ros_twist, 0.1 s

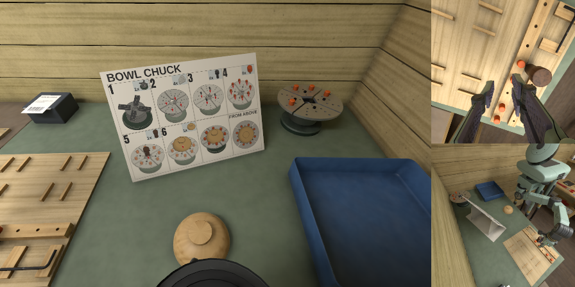R 457 524 963, 0 -1 -100, -94 -34 0, 31. Base. Head -2 45. Camera 237 -3 1330, 71 -2 -71, -3 -100 0

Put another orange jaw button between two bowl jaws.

twist: {linear: {x: -0.079, y: 0.215, z: -0.082}, angular: {x: 0.00, y: 0.00, z: 0.06}}
gripper: {position: 0.031}
cmd_vel: {linear: {x: 0.000, y: 0.000}, angular: {z: 0.00}}
head: {pan: 0.00, tilt: 0.00}
